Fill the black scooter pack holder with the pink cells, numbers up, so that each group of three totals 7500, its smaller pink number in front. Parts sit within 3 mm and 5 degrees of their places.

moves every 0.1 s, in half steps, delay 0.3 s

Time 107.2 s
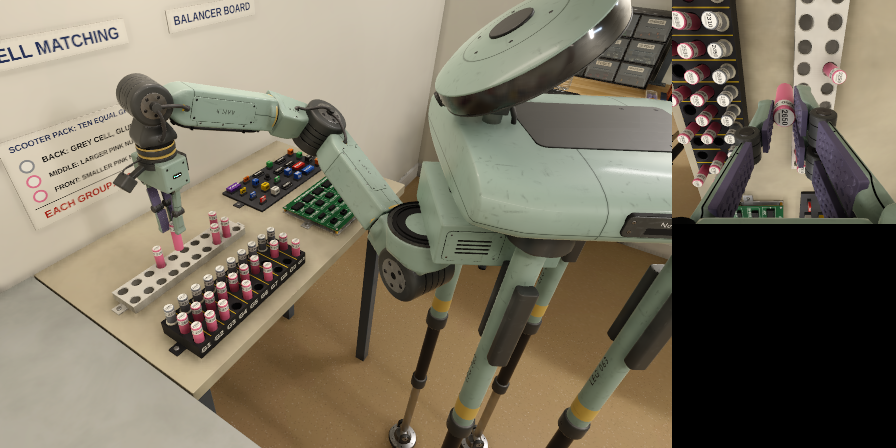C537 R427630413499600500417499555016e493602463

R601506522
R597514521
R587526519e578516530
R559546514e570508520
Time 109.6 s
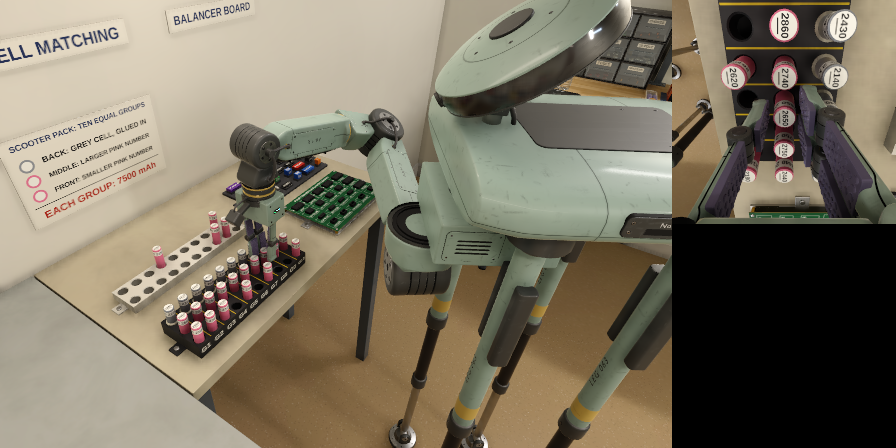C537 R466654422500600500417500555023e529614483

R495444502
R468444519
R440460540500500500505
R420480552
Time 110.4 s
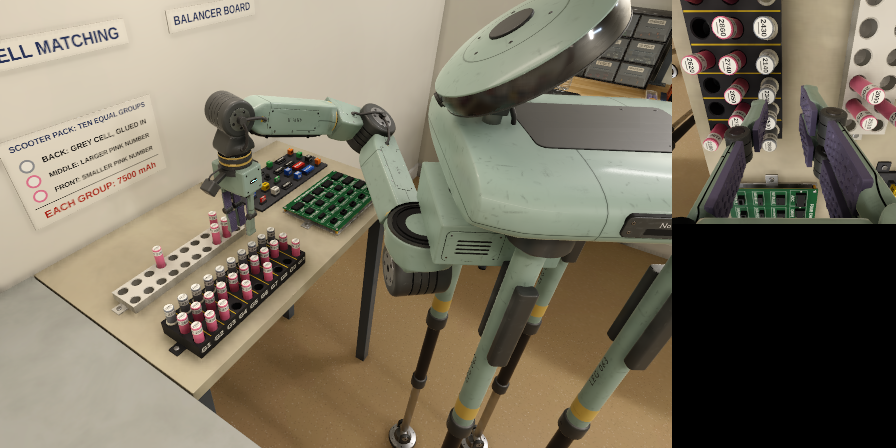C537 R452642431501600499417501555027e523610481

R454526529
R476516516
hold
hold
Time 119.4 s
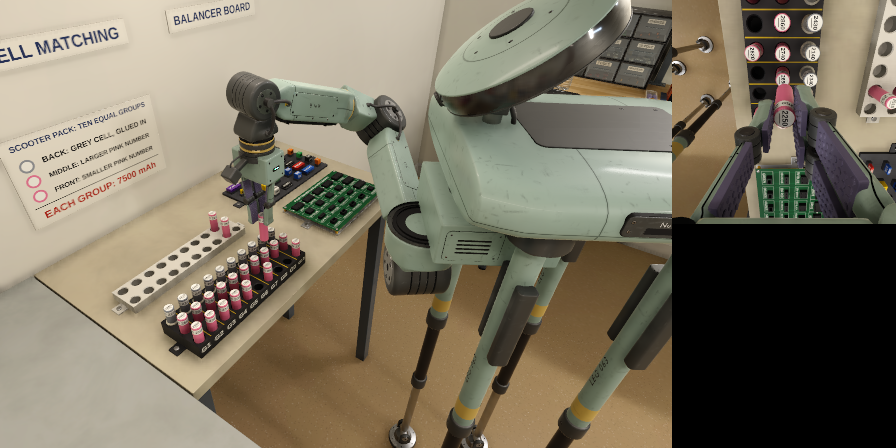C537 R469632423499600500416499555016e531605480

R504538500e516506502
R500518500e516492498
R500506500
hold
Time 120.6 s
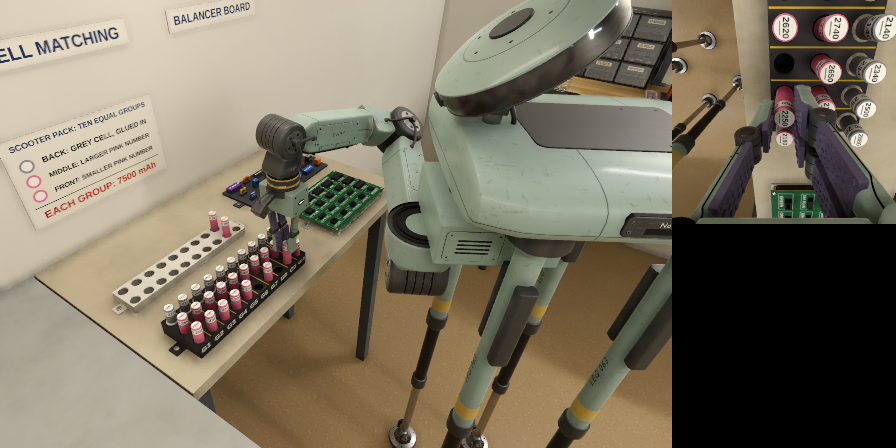C537 R478651424500600500416500555016e540613484

hold
hold
hold
hold
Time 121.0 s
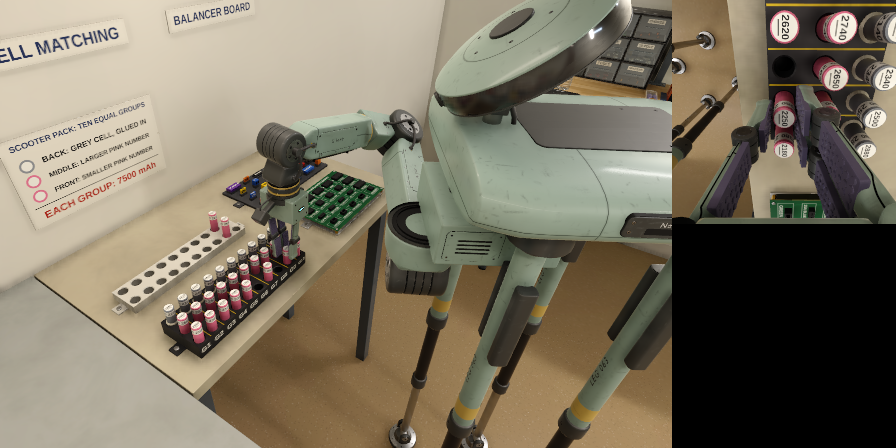C537 R478654424500600500416500555022e540615485

R500470500
R495444502
R468444519
R438458540500500500505
R422478552
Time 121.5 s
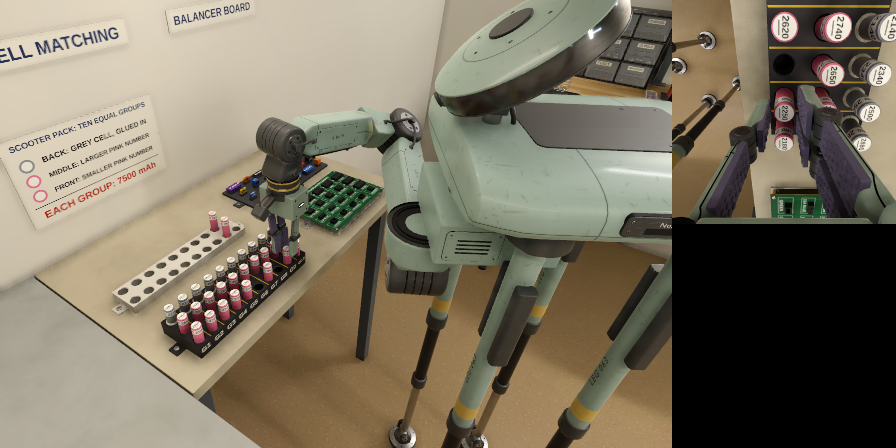C537 R477648424500600500416500555022e540612484

R423494551
R420502552
R420506552
R417510555
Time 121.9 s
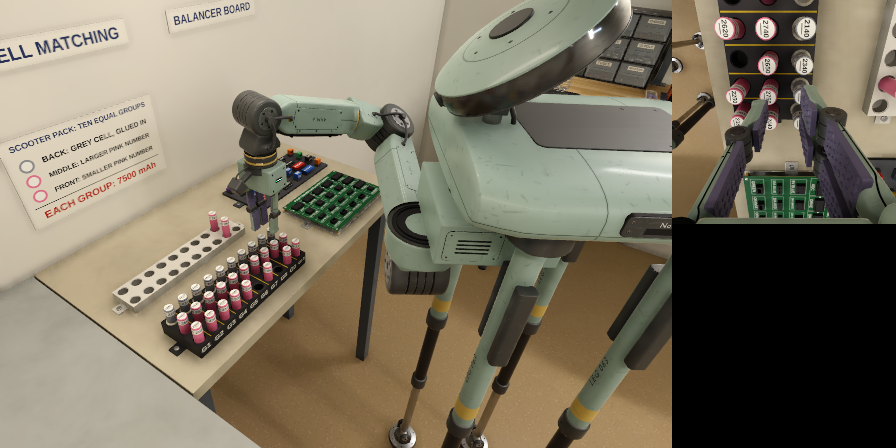C537 R464642432501600499417501555027e534611483

R420514552
R436522541e468504493
R456526529e485494494
R479516515e497492497
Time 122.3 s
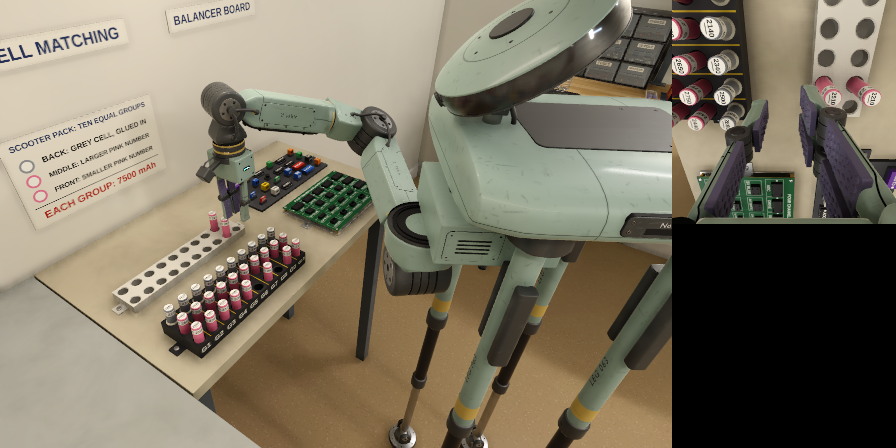C537 R447644444501600499417501555027e524612482

hold
R497502501
hold
R500504500
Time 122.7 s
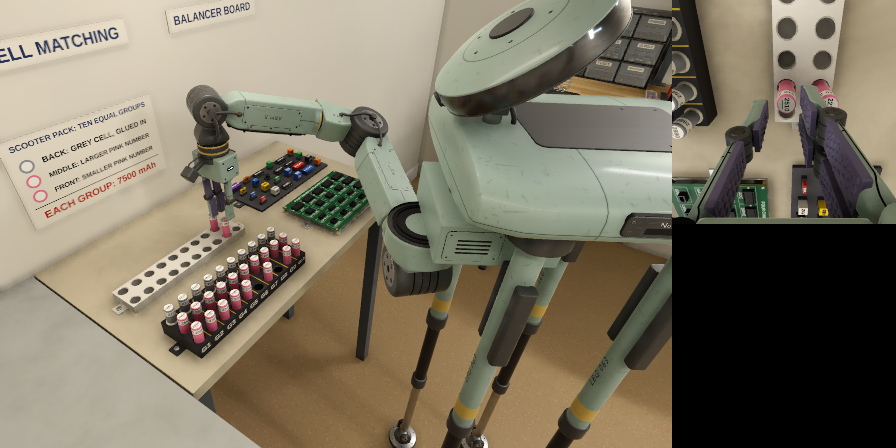C537 R439647449501600500416501555027e519612481

R500522500
R500540500500500500486
R500534500
R500516500
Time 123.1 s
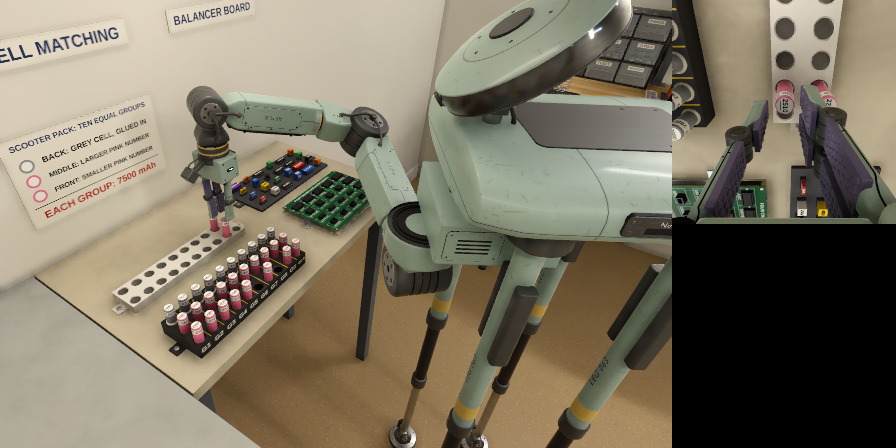C537 R439648449500600500416500555027e519612481

hold
R500502500
hold
R500502500500500500495
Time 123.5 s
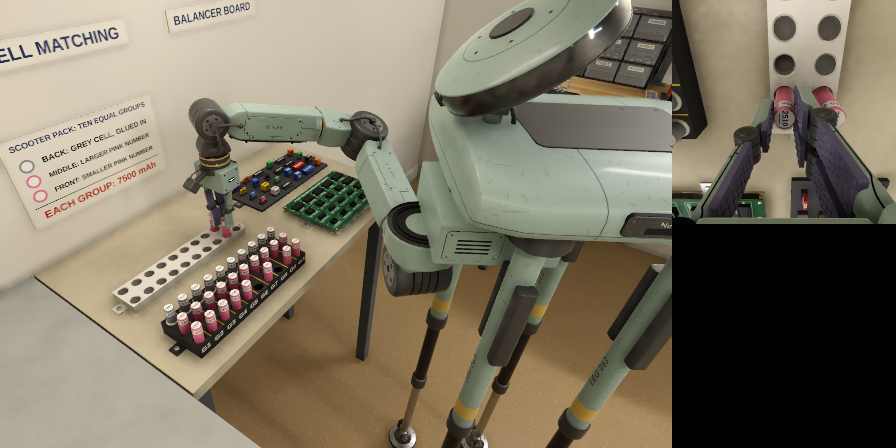C537 R439654449500600500416500555017e520615482

hold
hold
R500472500
R500440500
R503418497
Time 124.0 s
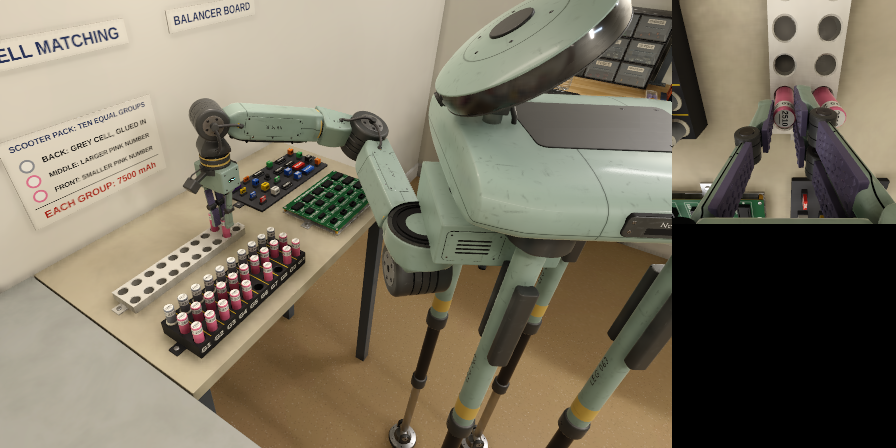C537 R439654449500600500416500555016e520615482

R510412491
R531428472
R554448449
R571472432
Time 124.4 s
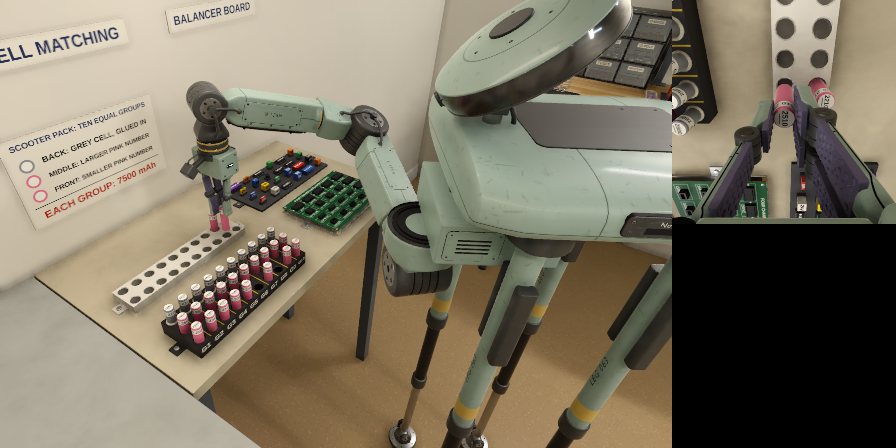C537 R439643449500600500417500555016e519610480

R578488426e530496506
R583498424e527502507
R581506425e518508508
R577516428e515510506
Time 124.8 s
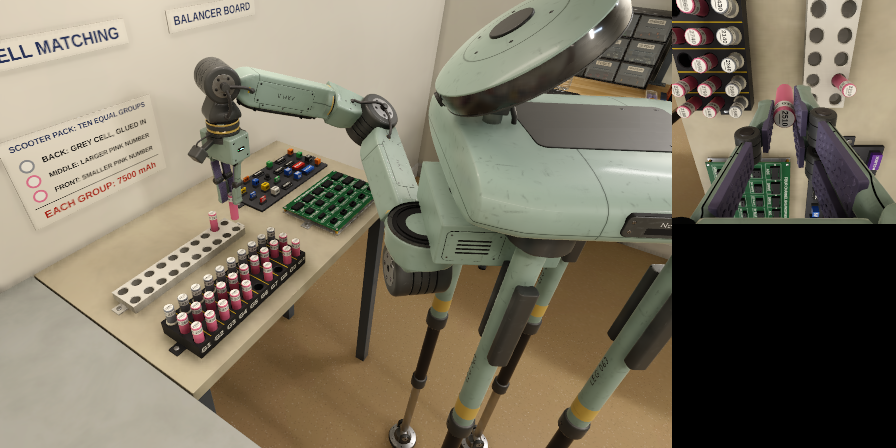C537 R449631439500600501416499555016e524603478

R566526439e518502503
R545546458e525498502
R523562477e518508508
R510558491
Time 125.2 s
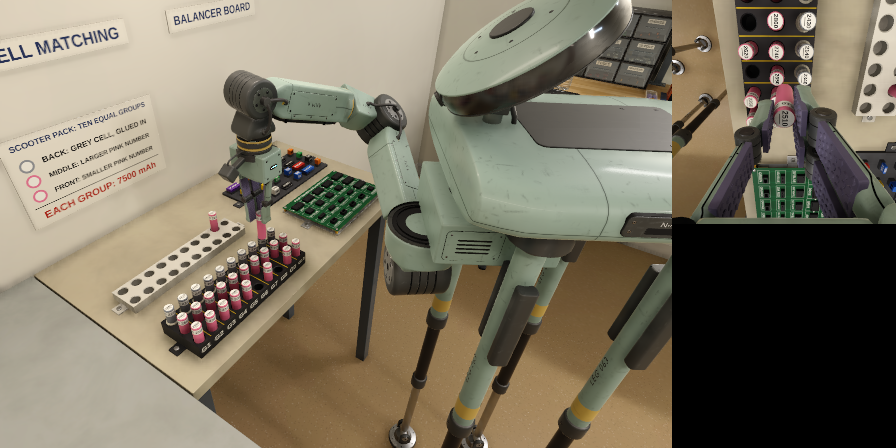C537 R467632423499600501416499555016e529604479

R503538499
R500518500
hold
R500500500
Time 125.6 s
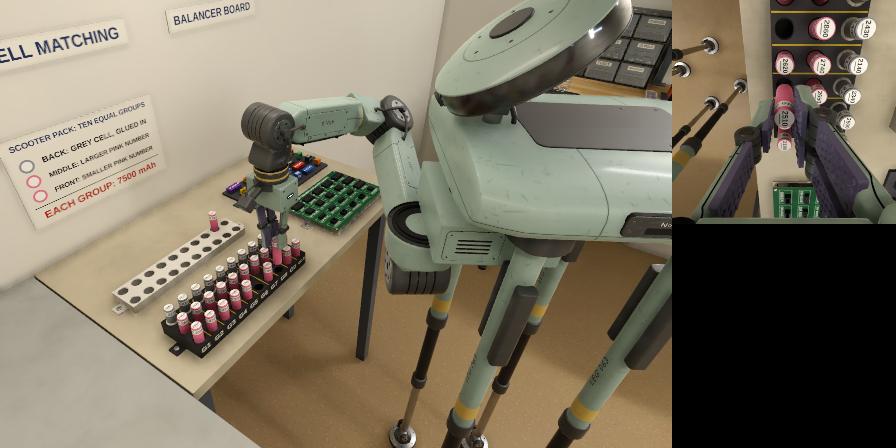C537 R473643417500600500416500555016e533605481

hold
R500502500
R500512500
R500524500
R499534502
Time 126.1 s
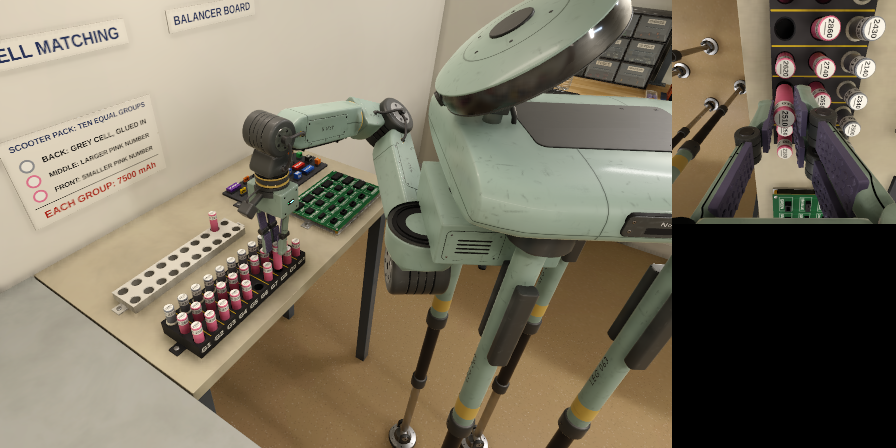C537 R473646417500600500416500555016e533606481

R499538502
R500528500
R500514500500500500510
R500504500500500500506
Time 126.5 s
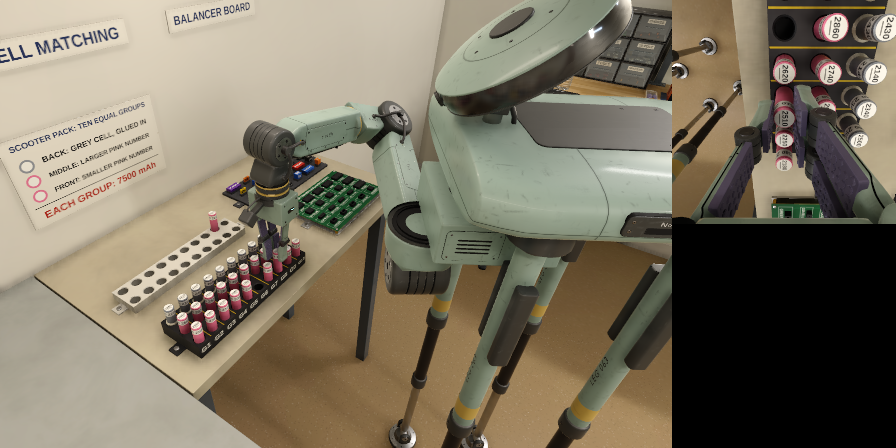C537 R473652417500600500416500555016e533609482

hold
hold
hold
hold
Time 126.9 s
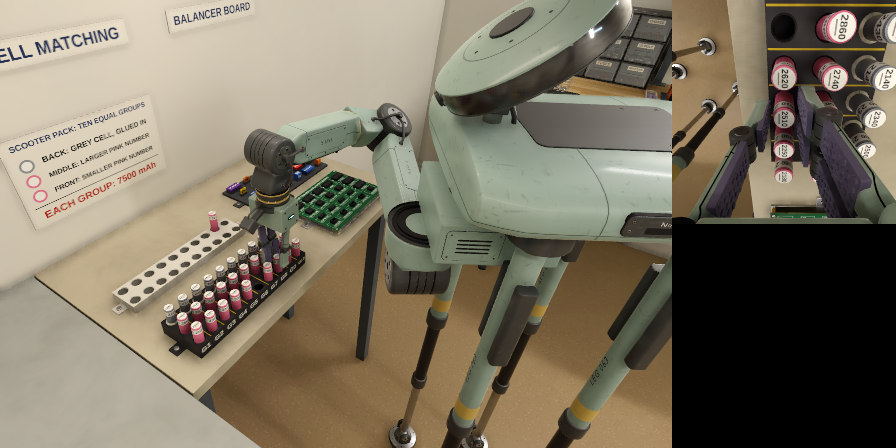C537 R473654417500600500416500555022e533610483

R500470500
R494444504
R470442525
R446458547500500500505
R432478561
R429494562
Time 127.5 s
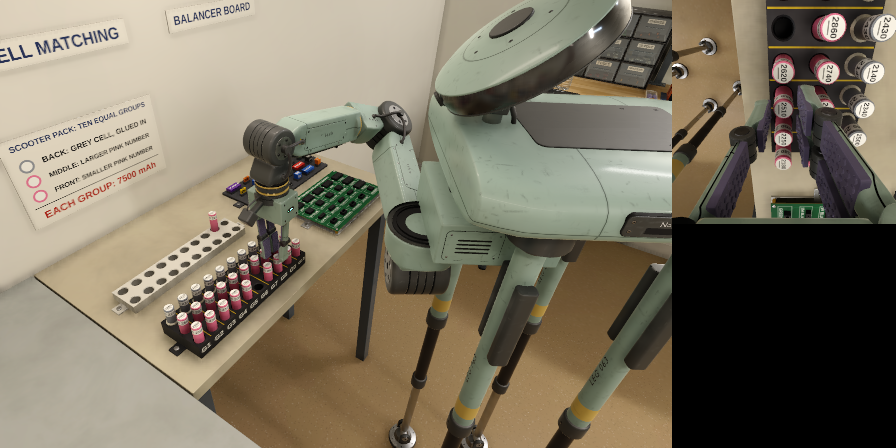C537 R473648417500600500416500555022e532608482

R428502564
R426504565
R426504565
R428506564
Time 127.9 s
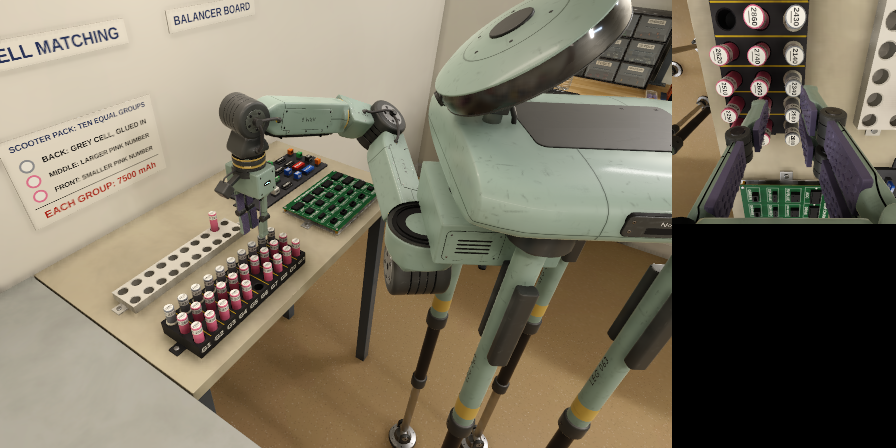C537 R460642429501600499417501555027e528609481

R427510563
R430512560
R443518550
R461524536
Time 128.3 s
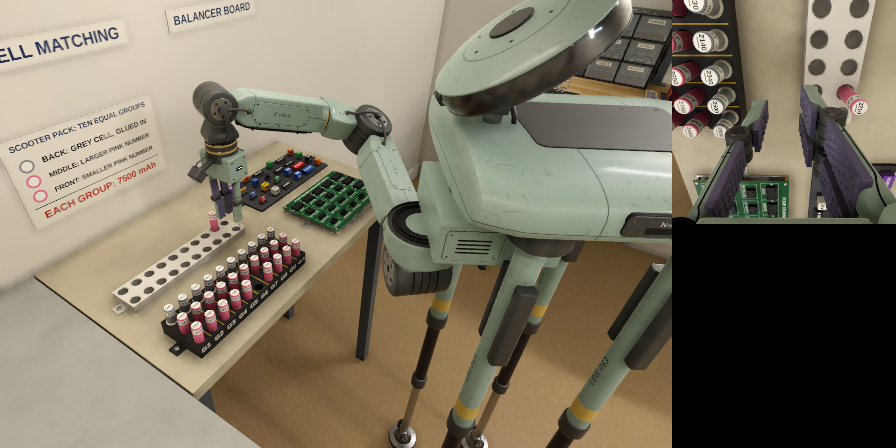C537 R442643445501600499417501555027e518612480

R480518518
R491506505
hold
hold
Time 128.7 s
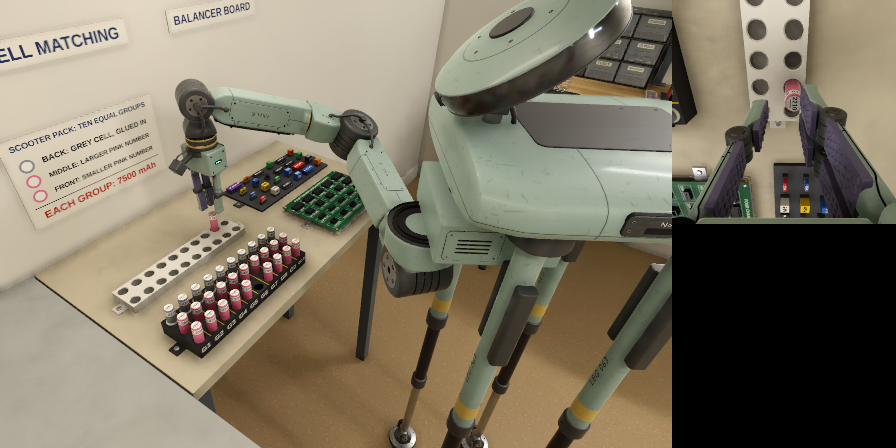C537 R432647454501600499417501555027e513614479

R500524500
R500544500500500500486
R502536501500500500500
R500514500
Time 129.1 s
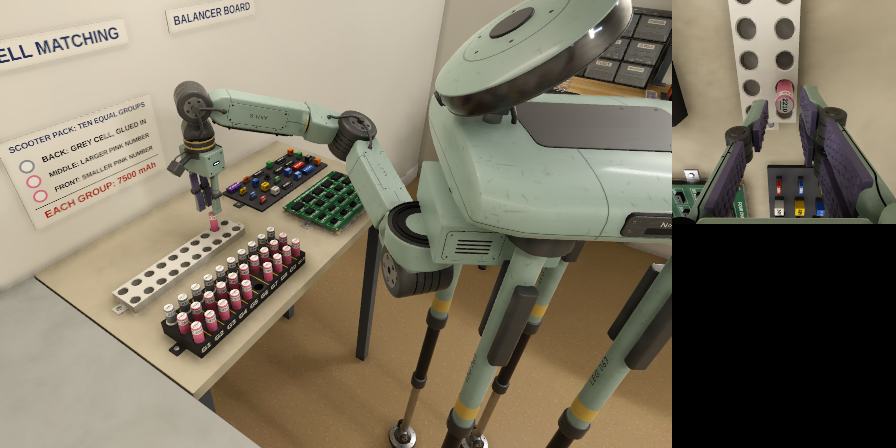C537 R430647454500600500417501555027e512614479

R500504500
R500502500
R500502500500500500494
hold
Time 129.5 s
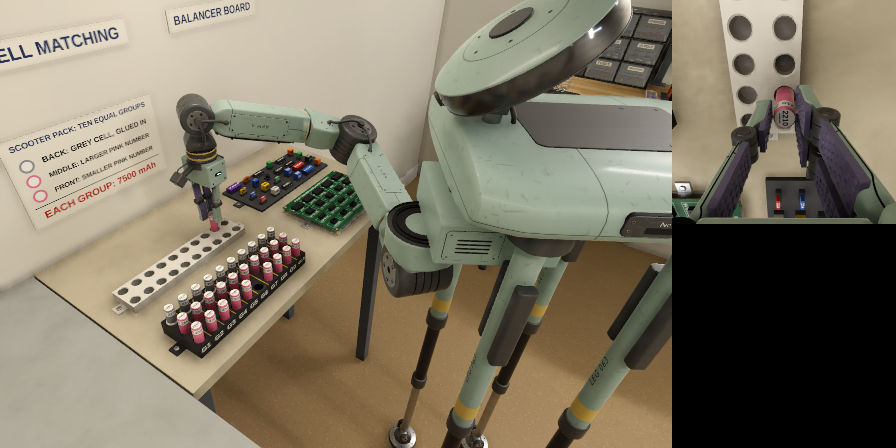C537 R430654454500600500416500555017e513617481

hold
hold
R500472500
R500440500
